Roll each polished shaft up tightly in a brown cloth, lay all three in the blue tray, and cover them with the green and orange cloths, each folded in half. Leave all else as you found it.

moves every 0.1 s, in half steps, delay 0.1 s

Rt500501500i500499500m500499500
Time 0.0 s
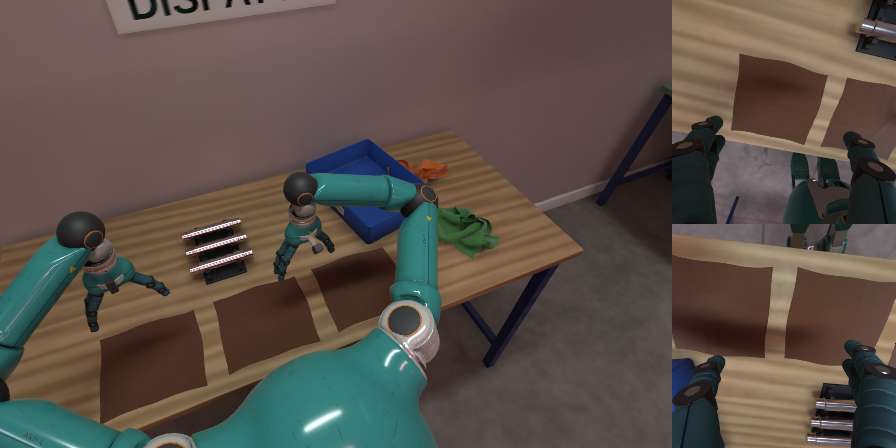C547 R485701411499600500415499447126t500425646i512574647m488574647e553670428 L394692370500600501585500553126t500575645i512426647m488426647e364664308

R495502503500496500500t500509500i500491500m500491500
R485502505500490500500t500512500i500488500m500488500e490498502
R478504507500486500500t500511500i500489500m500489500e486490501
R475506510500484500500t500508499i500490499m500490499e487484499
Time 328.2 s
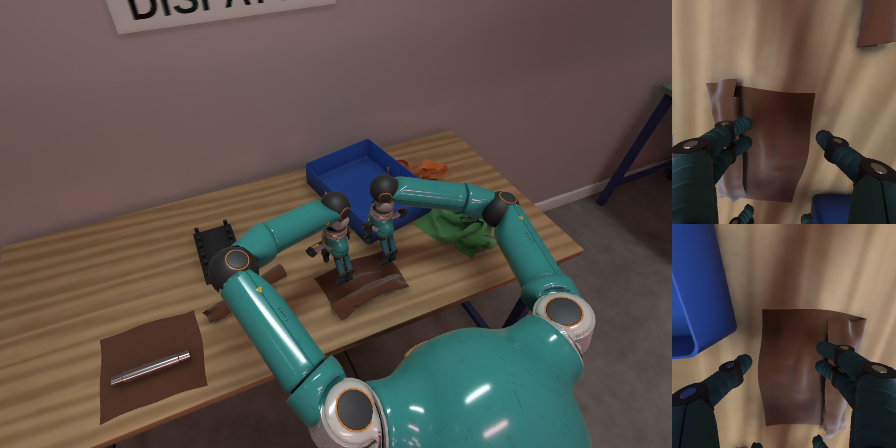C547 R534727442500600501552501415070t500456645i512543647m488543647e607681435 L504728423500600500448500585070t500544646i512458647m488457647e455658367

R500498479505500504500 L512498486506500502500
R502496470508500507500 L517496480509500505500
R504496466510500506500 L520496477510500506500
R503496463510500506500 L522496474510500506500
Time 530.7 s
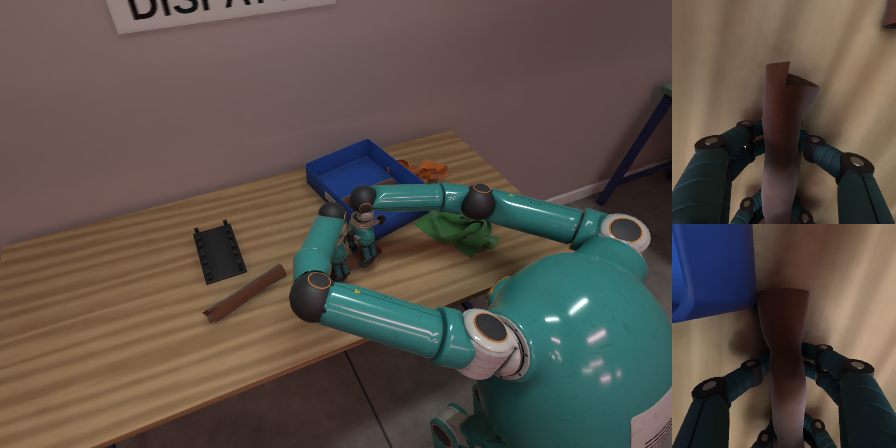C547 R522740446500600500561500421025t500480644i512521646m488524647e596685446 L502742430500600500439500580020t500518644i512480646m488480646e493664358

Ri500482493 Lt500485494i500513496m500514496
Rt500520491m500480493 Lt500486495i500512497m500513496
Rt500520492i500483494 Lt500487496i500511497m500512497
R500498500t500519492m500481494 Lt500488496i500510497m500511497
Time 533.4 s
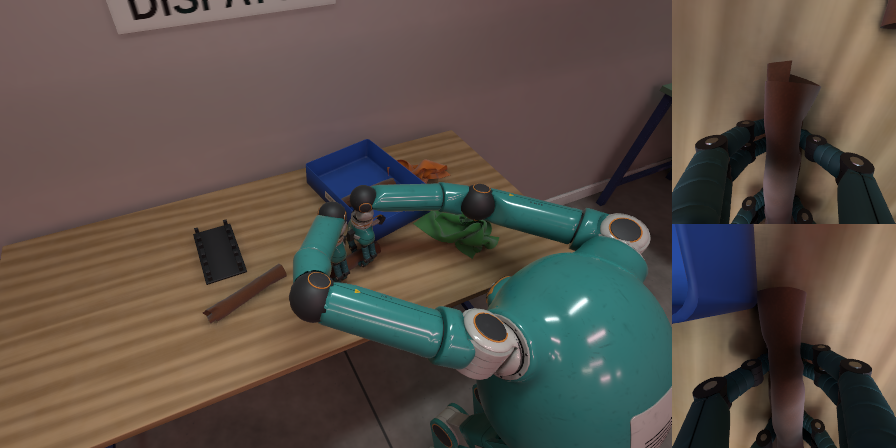C547 R522740446500600500561500421023t500481645i512519646m488522647e596685445 L502741431500600501439500580023t500520645i512480647m488480647e493664358

R501494498i500492498e502488504 L501496498
R503486497e503486508 L503490497
R504480495502500501500 L504482495t500495498i500504499
R505476494i500493498m500490497 L505474494502500501500t500496498i500503499m500503499e501484493
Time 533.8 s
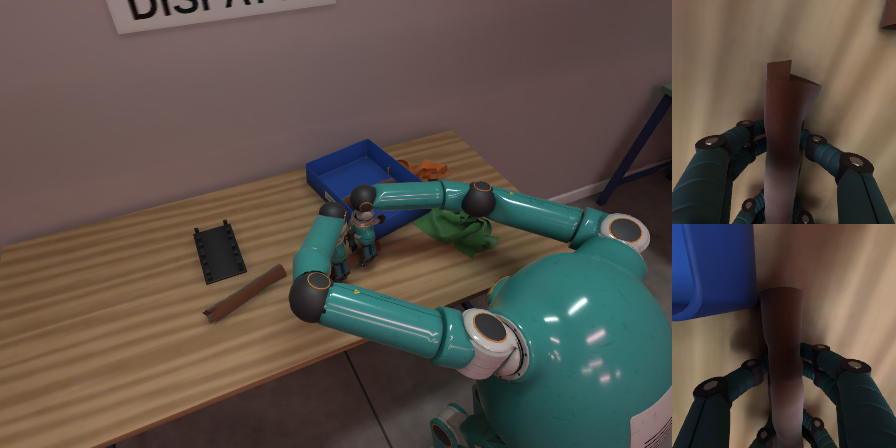C547 R522739445500600500561500421023t500481645i512519646m488522647e597683446 L502741430500600500439500580024t500521646i512479647m488480647e493664357

R507470492502500501500t500509497i500494498 L507470492e501482490
R508470491t500508497m500491497e503488505 L507472492502500501500t500496499e502484489
R508472491502502501500t500507498i500495499m500492498e507492514 L506472490502500501500t500494498i500504499m500504499
R507470492e507488514 L505466491t500492498i500505499m500505499
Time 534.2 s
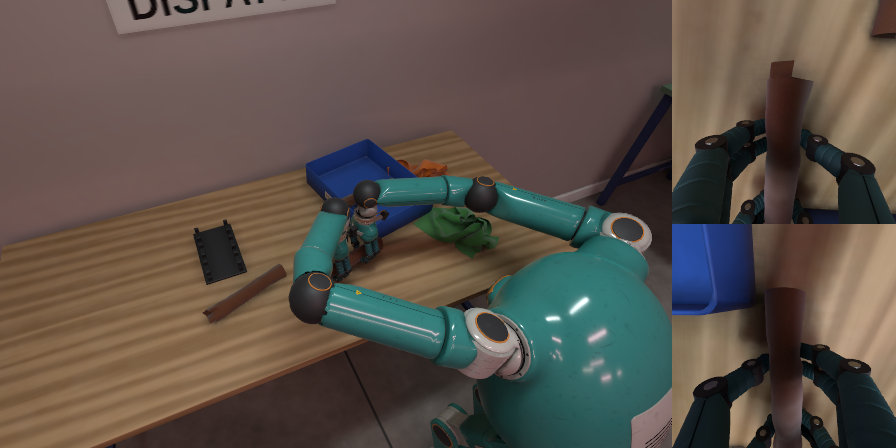C547 R523732444499600502561502421022t500480645i512518646m488521647e598680449 L504735428499600502439498580025t500522646i512479647m488480647e494661354

R508464491502500501500t500506498i500496499e505482510 L508458491502500501500
R508460491e505478507 L508456491503498503500
R507462492502500501500m500493498 L508460491t500493498
R505466494502500501500t500505499i500497499m500494498 L505464494502500501500t500494498i500504499m500504499
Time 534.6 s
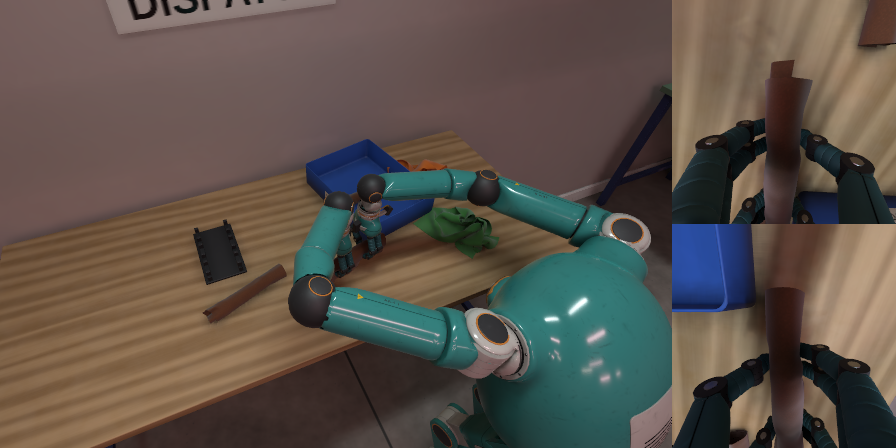C547 R525725442498600503561504421023t500480645i512518646m488521647e599676451 L505727427498600503439496579025t500522646i512479647m488480647e494658351

R505464497502500501500t500504499 L505464497502502501500t500495498
R509470502502502501500i500498499 L509468502502502501500i500503499m500503499
R516472509t500504499m500495498 L515470508502502501500t500496499e506484511
R525472517502504501500 L522472517502502501500e507484517
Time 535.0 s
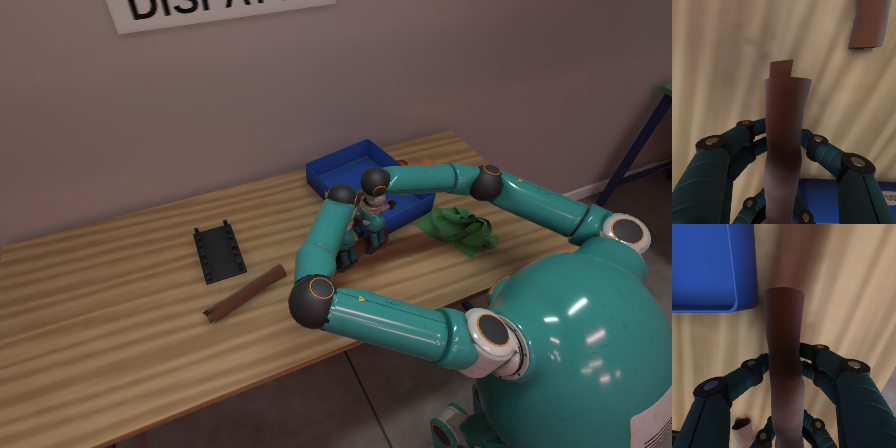C547 R526718442497600505560506420023t500480645i512518646m488522647e601673453 L507720427497600505440494580027t500523646i512478647m488479647e495656351

R531474522t500503499m500495499 L530472524502504501500t500494499e507486522
R537476525500504500500t500504499 L534474528t500492497i500506498m500506498e508490531
R543478527500504500500 L540476530502502501500t500491497e511486536
R544480531 L542484534502504501500t500501500i500500501m500499500
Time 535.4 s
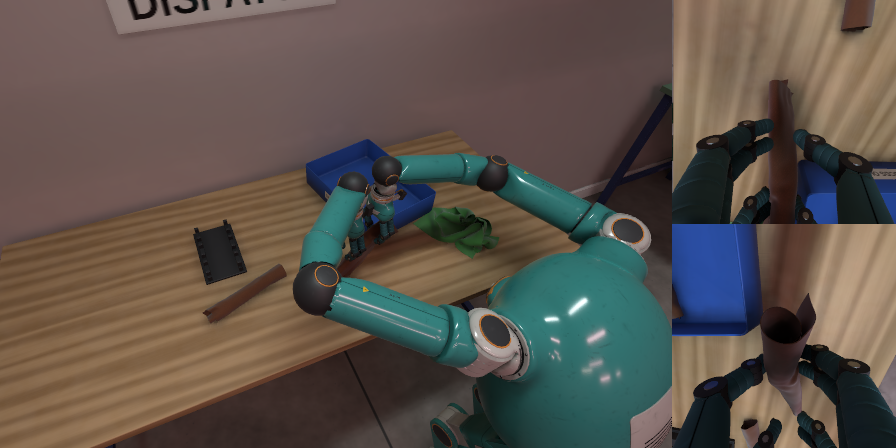C547 R534713448496600506558507419020t500482645i512518646m488518647e608671462 L514714433496600506442493581016t500517644i512483646m488483646e497653357

R543488533502502501500t500498501i500501501m500501500 L541488536i500498501m500498501
R542490531503502500500t500497501i500502501 L539490534500502500500
R539490532501502498500e536490532 L538488533502502501500
R538490533500502500500t500499500e542478531 L536490535
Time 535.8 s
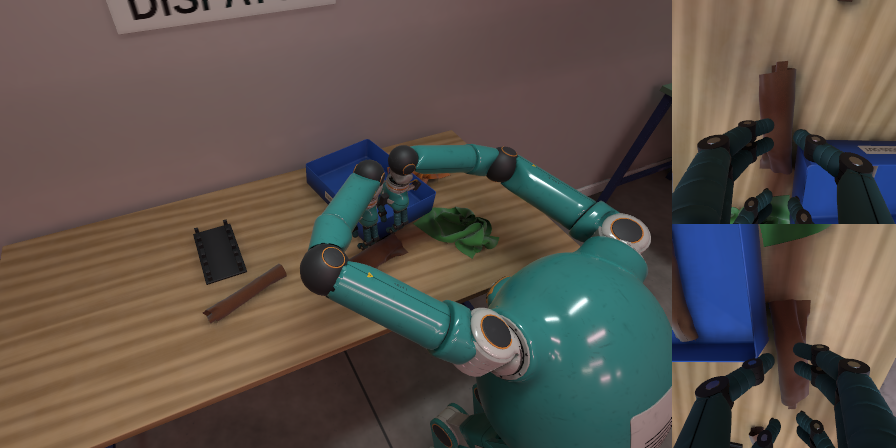C547 R543710455495600507557508418021t500480646i512518647m488519647e616670470 L523712441495600507444492582021t500519645i512481647m488481647e499651366

R538490536e543478530 L536490537
R538492539 L538490539
R537494540 L537494540
R535494542 L534494543503500500500
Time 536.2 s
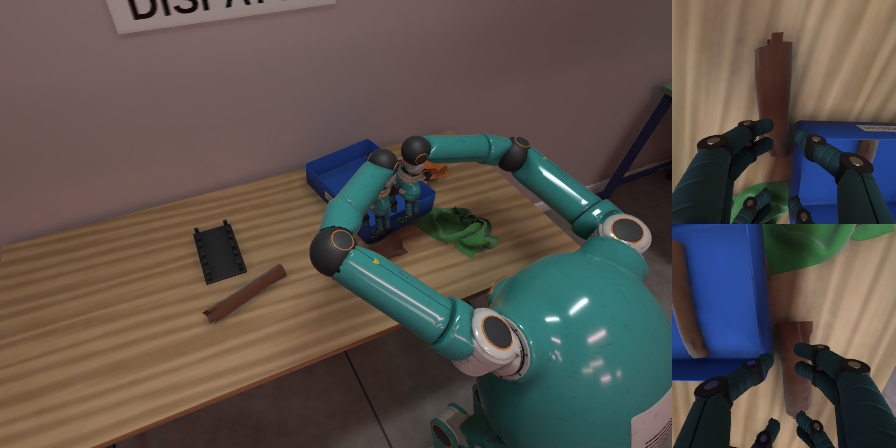C547 R551709463495600507556509418022t500480646i512519647m488519647e625668476 L531710449495600507444492582021t500520645i512481647m488481647e504650376

R531494543502500501500 L534494543
R528494544 L531494543
R525496544 L527496542502500501500
R522498541501500498500 L522498541
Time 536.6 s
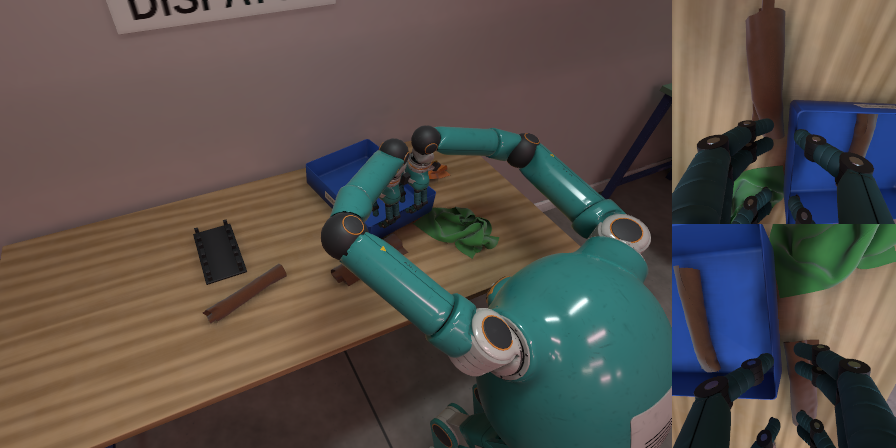C547 R558707473494600508556510418022t500480646i512519647m488519647e632668480 L537709458495600508444491582021t500520645i512481647m488481647e509650385

R518498543503500500500 L517498541
R511500545 L511500545502500501500
R509502548502500501500 L509500548503500503500
R505502549 L505502549
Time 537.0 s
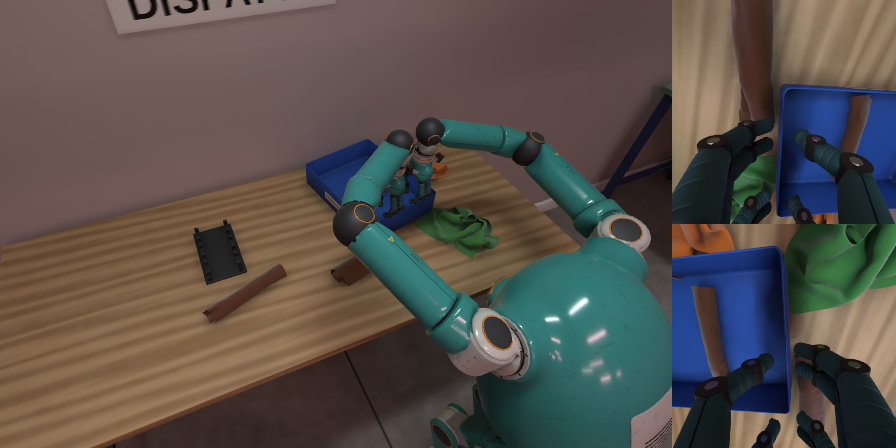C547 R560707481494599509556511418022t500480646i512519647m488519647e635669482 L540709467494599509444490582021t500520645i512481647m488481647e513651392

R501500554503500503500 L500502551504500501500
R495502554 L496504553
R492502552503500500500 L492502552
R489504546503500500500 L489502549503500503500
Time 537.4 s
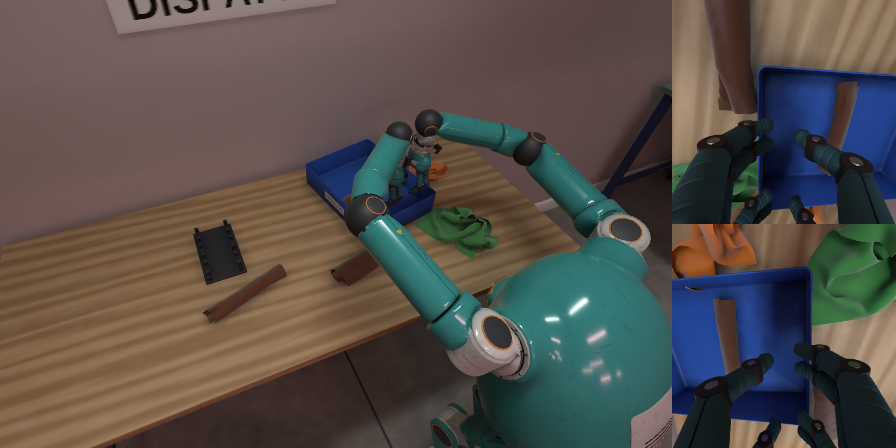C547 R560708494493599510556512418022t500480646i512519647m488519647e636669482 L540709479493599510444488582021t500520645i512481647m488481647e522654402

R484504542503500503500 L484504542
R481504537505500504500e485494492 L481506537503500503500
R480508535 L480510535504500501500
R478512537504500501500 L478514537506500502500
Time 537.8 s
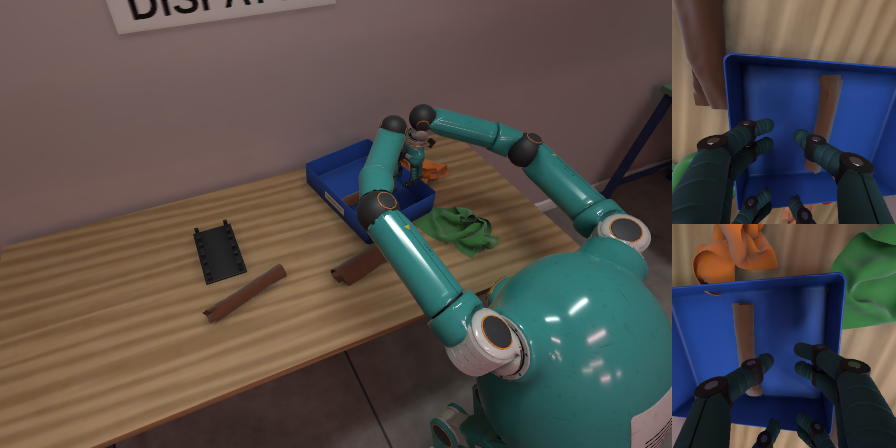C547 R556709502492599512556515418022t500480646i512519647m488519647e632668480 L536710488492599512444485582021t500520645i512481647m488481647e527657407

R477520535506500502500 L478520537
R479520532505500504500 L479522532505500504500
R483524528505500504500 L483524528
R486524522 L486524522503500503500
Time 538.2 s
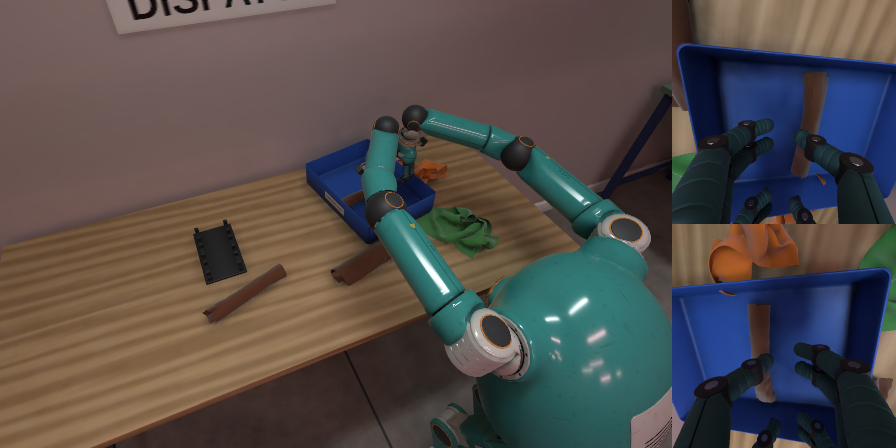C547 R552713509490598514555518419022t500480646i512519647m488519647e628670479 L532715495490598515445482581021t500520645i512481647m488481647e531660411

R490524515503500503500 L491524516503500503500
R494524510 L494524510
R498524506 L496524507502500501500
R498526506 L498526506
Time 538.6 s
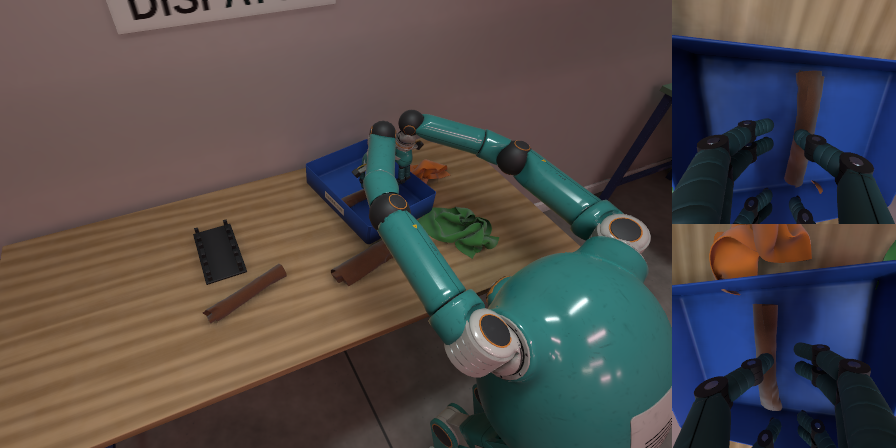C547 R550718512489598516555520419022t500480646i512519647m488519647e626673478 L530720498489598516445481581021t500520645i512481647m488481647e534664413

R496526505 L496526505
R497526503 L497526503
R499524502 L499524502
R500522500 L500522500
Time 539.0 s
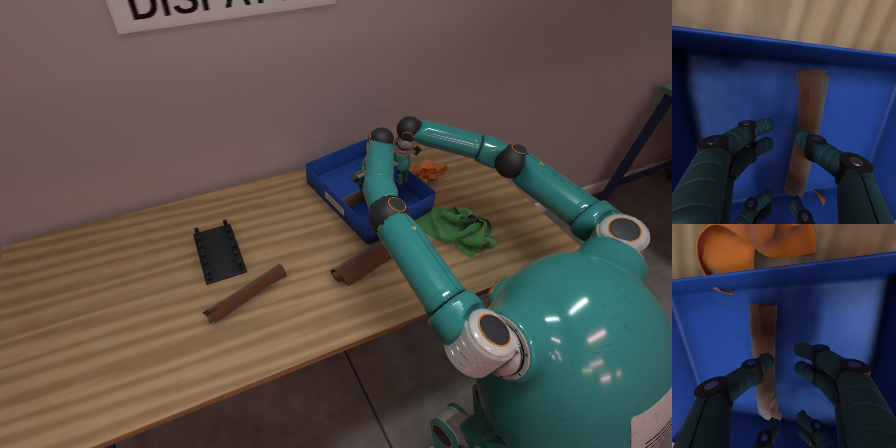C547 R550725513489598516555520419022t500480646i512519647m488519647e626677478 L529726499489598516445480581021t500520645i512481647m488481647e534668414

R500516500 L500516500
R500508500 L499508502
hold
hold
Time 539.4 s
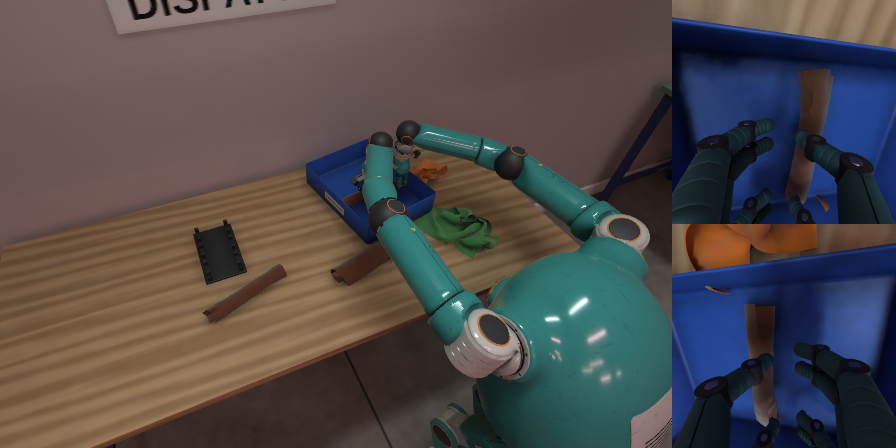C547 R550727513489598516555520419022t500480646i512519647m488519647e626678478 L529728499489598516445480581021t500520645i512481647m488481647e534669414

hold
hold
hold
R502502501
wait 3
R500486500t500492500i500508500m500508500 L501486498t500509500i500492500m500492500
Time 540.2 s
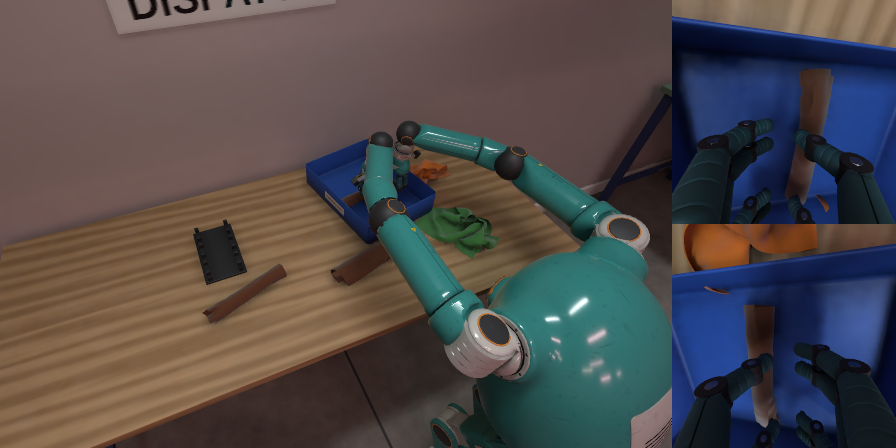C547 R550727513489598516555520419022t500480646i512519647m488519647e626678478 L529728499489598516445480581021t500520645i512481647m488481647e534669414

R498472499t500483500i500517500m500516500 L501472498t500517500i500484500m500484500
R501460496t500477500i500523500m500523500 L501460496t500523500i500477500m500477500
R501458493 L501456493
R502454491 L502454491
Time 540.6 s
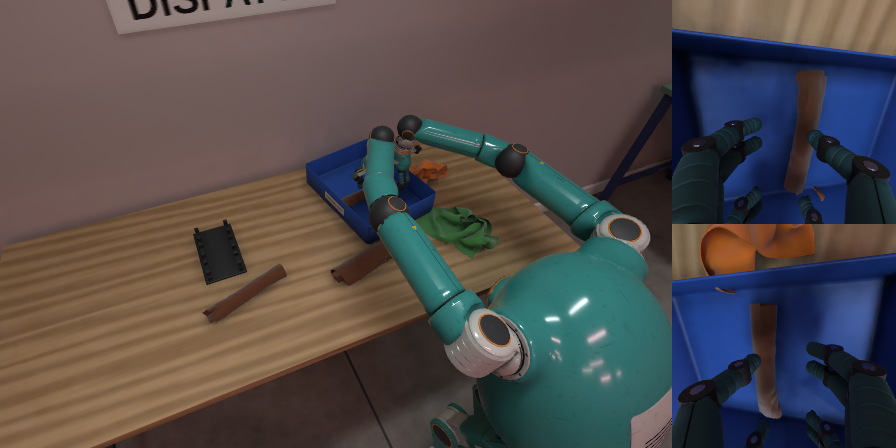C547 R550719512488598516555520419062t500459646i512539647m488539647e626674478 L530721498489598516445480581062t500540646i512461647m488462647e534665413

R502456489 L504456490
R503460487 L503460487
R502466483 L503466481
R500470473498500496500 L501468472498500499500
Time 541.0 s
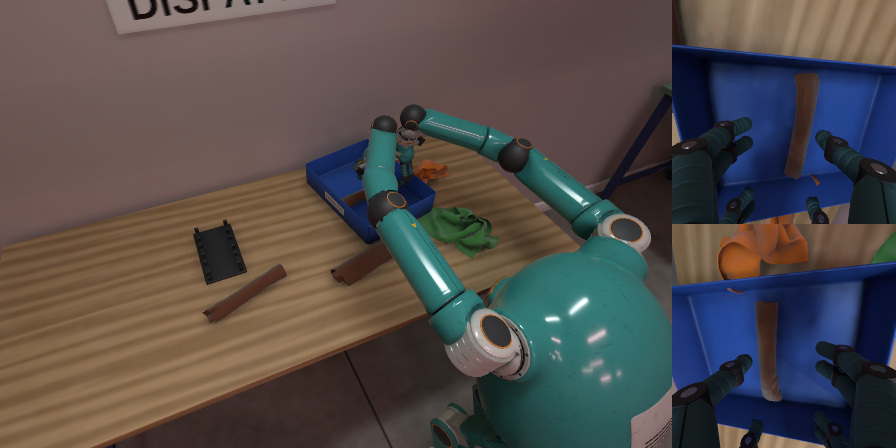C547 R551711509488598516555520419070t500456646i512543647m488543647e627670478 L530712495489598517445480581069t500544646i512457647m488457647e531660411

R499470462497500497500 L499472462495500496500
R495474448495500496500 L494474449495500496500e461468460
R495478439495500496500 L493476438495500496500
R490480430496500499500 L490478430495500496500
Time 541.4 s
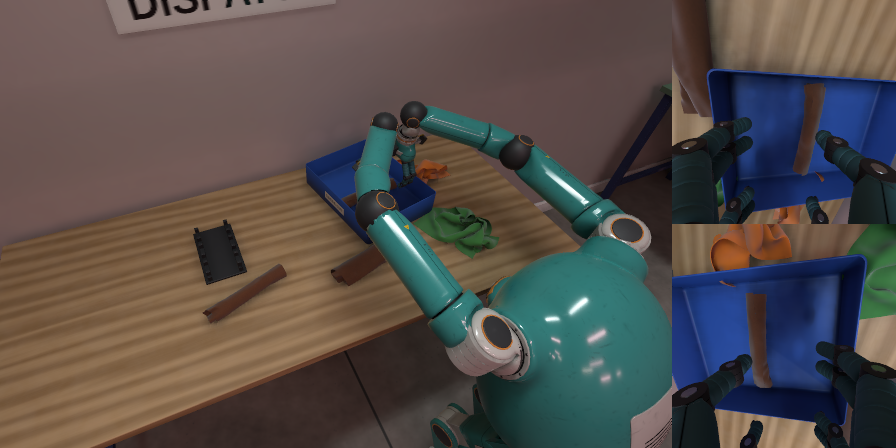C547 R550705499491599514556516419070t500456646i512543647m488543647e626667476 L529706484491599514444483581069t500544646i512457647m488457647e523653402

R488482426494500498500 L490482427495500496500
R487488427495500496500 L487488427494500498500
R487492430495500496500 L487494430494500498500
R487498433 L487498433
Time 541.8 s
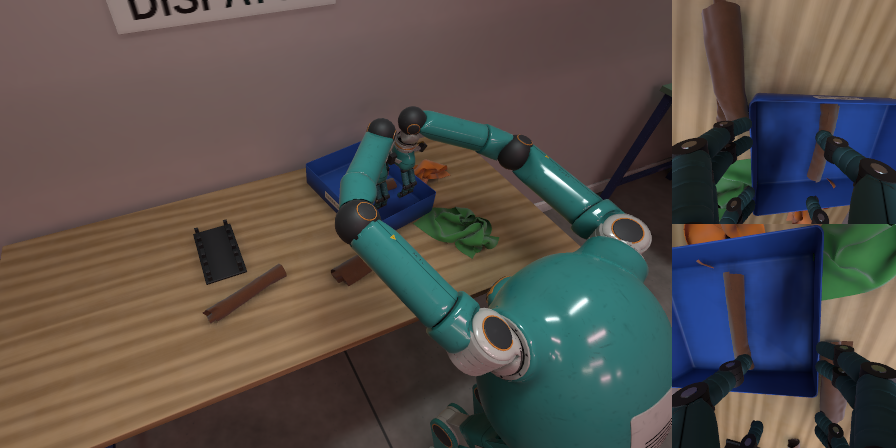C547 R547702483493599511556513418070t500456646i512543647m488543647e623666474 L527703469493599511444487582069t500544646i512457647m488457647e512650389

R486500437e484494488 L488498438497500497500
R485500441498500499500e483492485 L485500441
R484500443 L484500443
R484500443 L482500444
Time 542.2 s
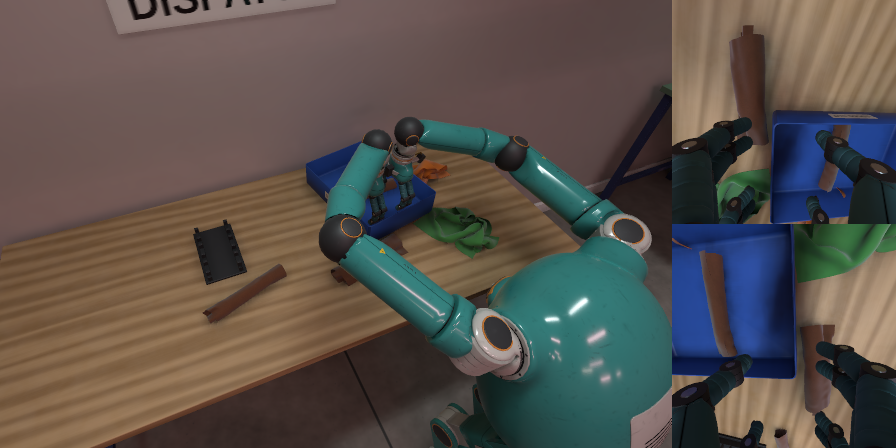C547 R544702470494599510556512418070t500456646i512543647m488543647e619665471 L524703455494599510444488582069t500544646i512457647m488457647e505649378

R484500446497500500500 L484502446
R484500451 L484500451
R484500454 L484500454498500499500
R486500458 L486500458
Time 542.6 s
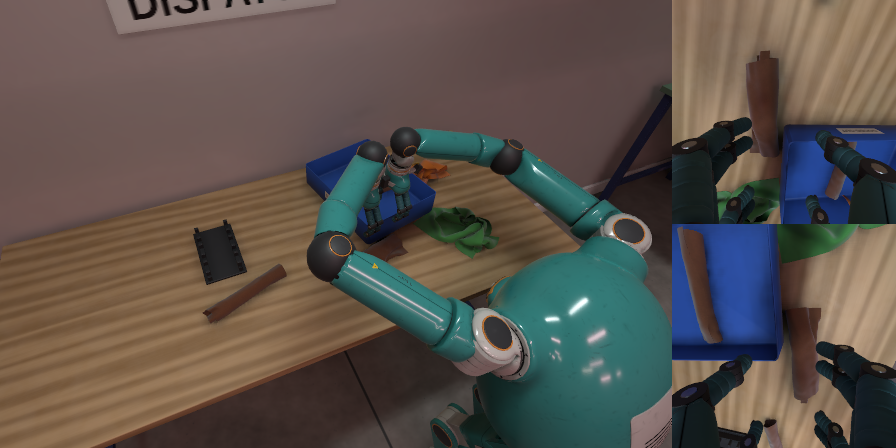C547 R541702459494599509556511418070t500456646i512543647m488543647e614665467 L520703444494599510444489582069t500544646i512457647m488457647e501649367

R486500464 L486500464497500500500
R488500468498500499500 L488500468
R490500475 L491500474498500499500
R495500485 L495500485
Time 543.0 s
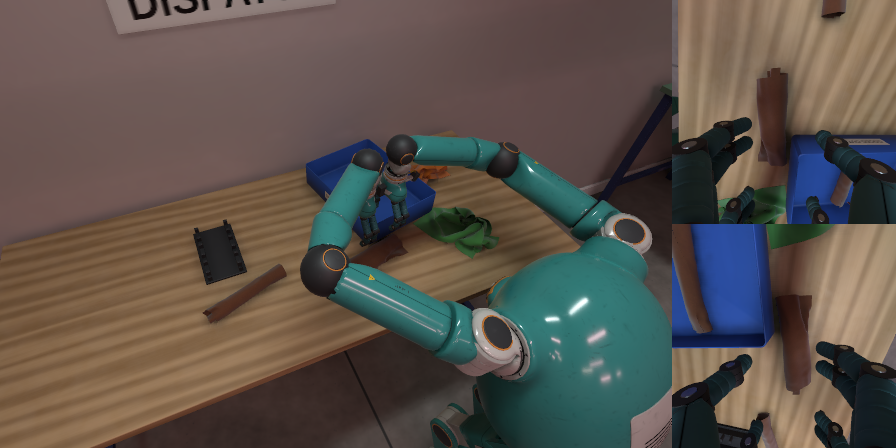C547 R538702452495600508556510418070t500456646i512543647m488543647e611665464 L518703437494599509444490582069t500544646i512457647m488457647e499649360

hold
hold
hold
R510500504499500502500t500501500i500499500m500499500e515494513 L490500494501500498500
